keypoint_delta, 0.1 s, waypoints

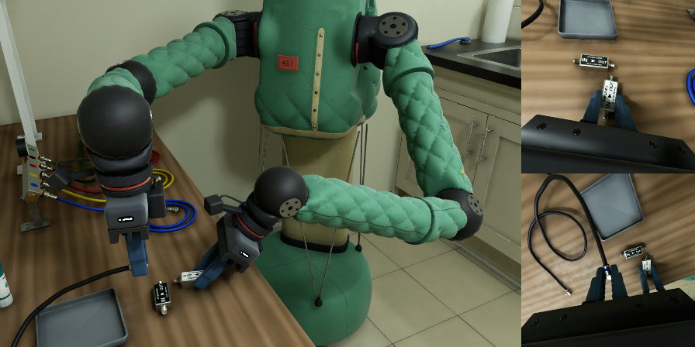R -174 395 512, 0 100 0, -20 0 98, 12. L -111 518 633, -66 74 -10, -15 0 99, 24. Camera 534, -1 45 89, 100 1 0

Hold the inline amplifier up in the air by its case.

R500501500497499510502499487 L500498503503500475496500522
